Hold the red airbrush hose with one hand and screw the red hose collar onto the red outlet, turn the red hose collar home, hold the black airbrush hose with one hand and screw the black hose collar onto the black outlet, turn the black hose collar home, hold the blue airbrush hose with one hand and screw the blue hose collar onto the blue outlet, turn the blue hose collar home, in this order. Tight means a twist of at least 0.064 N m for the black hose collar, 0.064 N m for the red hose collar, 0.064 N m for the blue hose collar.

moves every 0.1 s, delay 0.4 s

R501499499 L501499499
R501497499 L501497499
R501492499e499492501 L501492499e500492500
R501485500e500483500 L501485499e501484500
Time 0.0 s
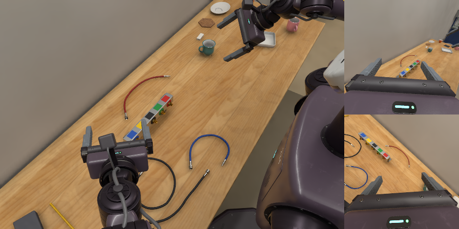C552 R541637432434573521488463592110e657610414 L469626342482528594598504518110e497653221

R501478500e499478501 L501478499e500479501
R501473499e498477502 L501473499e497477502
R501474499e498479502 L501474499e497477502
R501478499e498481502 L501479499e499480501
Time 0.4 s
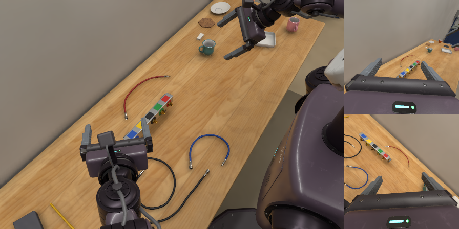C552 R540633432434573521488463592110e657606414 L468623342482528594598504518110e497649221

R501481499e499481501 L501480500e500481501
R501480499e499479501 L501479500e500480501
R501478499e499478501 L501478499e500479500
R501479499e499479501 L501479499e500480500
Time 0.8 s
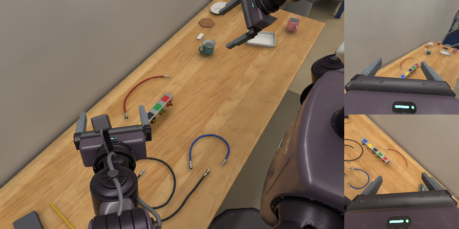C552 R541623432435573521488463592110e657597415 L468612342482528594598504518110e496639221

R501481499e500480500 L501481499e501481500
R501484500e501481499 L501485499e503483499
R501491500e501487500 L501491499e503489499
hold
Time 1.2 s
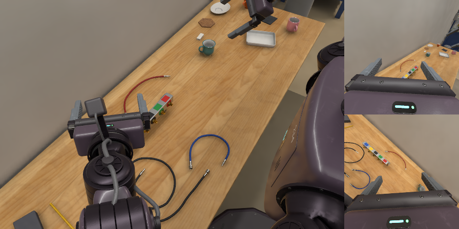C552 R541613432435573521488463592110e657588415 L468603343482528594598504518110e496630221

hold
R501499499
hold
hold
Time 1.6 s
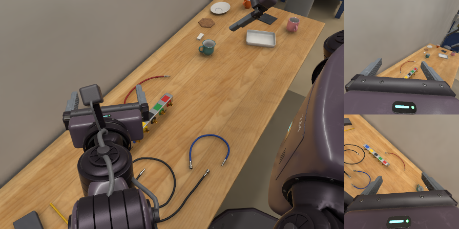C552 R541609432434573521488463592110e657582414 L469599343482528594598504518110e497625221

B500497505
B500489517
B500479533
B500469548
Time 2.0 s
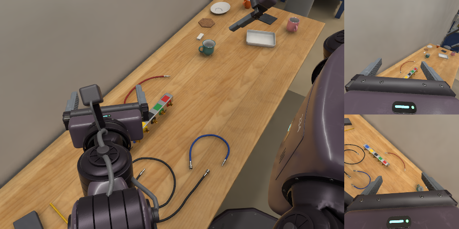C552 R541609432434573521488463592110e657582414 L468599343482528594598504518110e497625221

B500462559
B500458564
B500457566
B500459564
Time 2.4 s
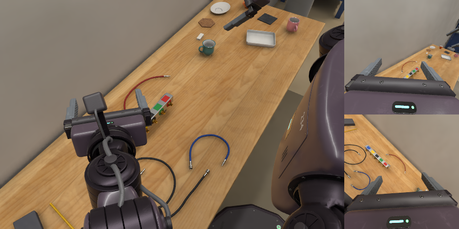C552 R533609433433573515479463591110e651582428 L469599338473528592596504527110e509625220

B501465556
B501472545
B500481530
B499491514
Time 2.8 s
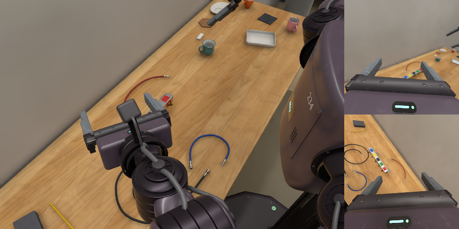C552 R518609438431573501462463585110e635582455 L475599332455528585589504545110e537625223

hold
hold
hold
hold
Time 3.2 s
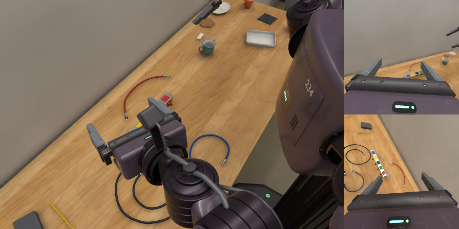C552 R509610439432573494454463581110e624582467 L477599329447528580584504554110e550625226

hold
hold
hold
hold
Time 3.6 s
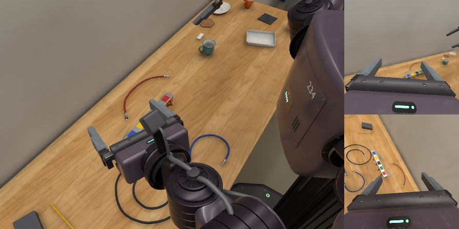C552 R510609437432573494454463581110e625582466 L477599327447528580584504554110e550625226

R489505501496496499460 L499510509503497498460
R475512504491492497460 L496522521506494495460
R463522506488490496460 L494533532508492492460
R458531504488488495500 L495539538508491491500
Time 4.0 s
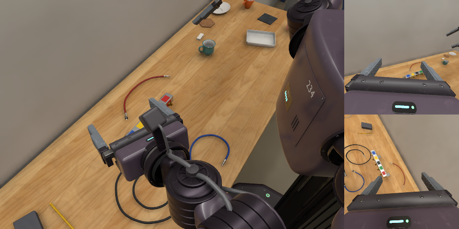C552 R510609438432573494454463581110e625582466 L477599328447528580584504554110e550625226

R460537498490487494460 L500542539508490490460
R465540491493487494460 L506543537506490490460
R471542486496488494460 L513544534504490490463
R474544482499487493500e436556499 L518544532501491489500
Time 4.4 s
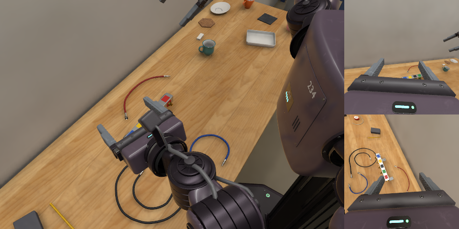C552 R495619440439574472440479577083e609585473 L475612341441526577577489563082e546635233

R477547479501486493500e440542492 L523545531498492489500
R479547476503486493500e449523488 L526544530495493490500
R482548476505486493500e455508487 L530543527492496492500
R484548476507485494500e456501485 L534542525489498493500
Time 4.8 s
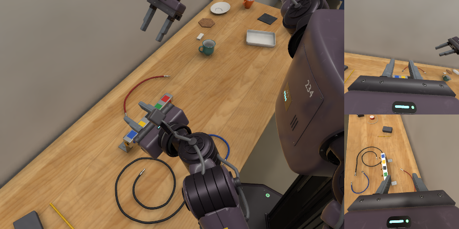C552 R480638435454577455424492565044e583605478 L480632357435532569564473572030e545650245

R486548477509484495500e455497482 L539540524487500494500
R487550479511482495500e453493477 L541538523485502495500
R487552483516479495500e448488469 L544538520481505496500
R486551488520475496500e443480460 L545534518480507498500
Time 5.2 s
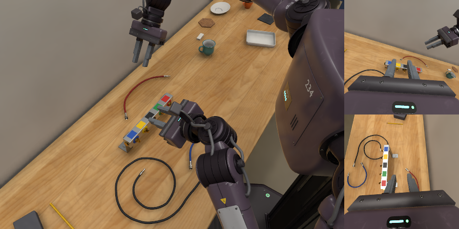C552 R471660425474584452411498545030e561611472 L492652370436548560555474580030e546659257

R481542498525472499500e445475450 L536524514485507499500e503514530
R477530507527472501500e451474444 L523514508491505499500
R481517508522479501500e465483452 L512507503496502499500
R488507506515487501500e480494467 L505502500
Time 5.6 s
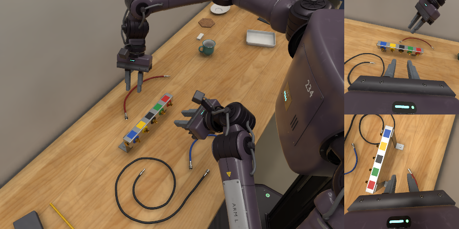C552 R464684418495594467401499513030e539605459 L511668379442566548559494581030e540661269

R496503503507494500500e490499482 Le505503501
L502500500
R502500500 L501500500500500500500
hold
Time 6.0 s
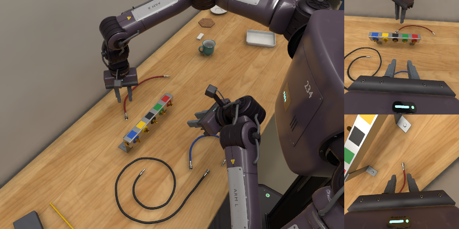C552 R455693421500600498402500480030e523597441 L517672381444570544562500578030e541664274

hold
hold
R502499498 L501499498
R503498498
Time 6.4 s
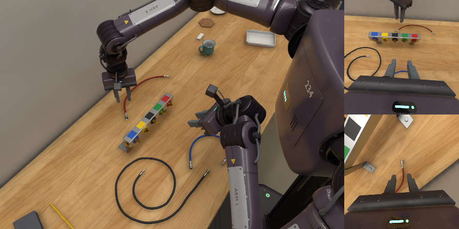C552 R455693422500600500402500478030e523597439 L517672382445571544562500578030e541663274

R503498498
hold
hold
R501510495500500501494
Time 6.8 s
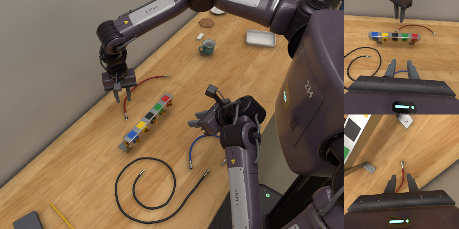C552 R455693421500600500402500478030e523597440 L517672381445571544562500578030e541664274

R501522490
R501533488
R500538489
R501532493
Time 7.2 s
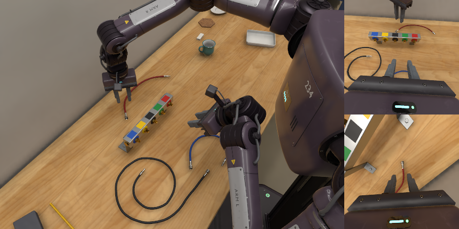C552 R455694420500600499402500478030e523598439 L517672381445571544562500578030e541664274

R501520497 L502499499
R502509499
R502504500500500500500
R501500500500500500497 L501500499
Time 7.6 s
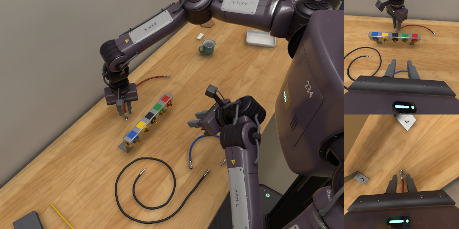C552 R455710416500600500402500478024e520606434 L517672381445571544562500578030e541664274

hold
hold
hold
hold
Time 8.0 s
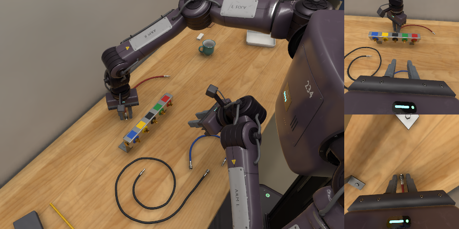C552 R455712416500600499402500478024e520608433 L517672381444570544562500578030e541663274

R501500500500500500479
hold
hold
R502500499
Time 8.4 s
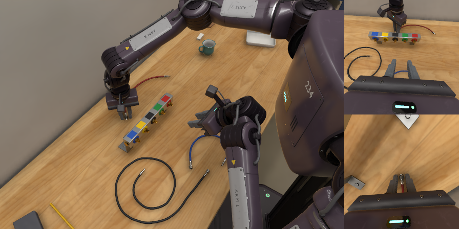C552 R455712416500600500402500478021e520608433 L517672381445571544562500578030e541663274

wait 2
R502487499500503500500
R502472499500506500500
R502459500500508500500
R504453499500511500500
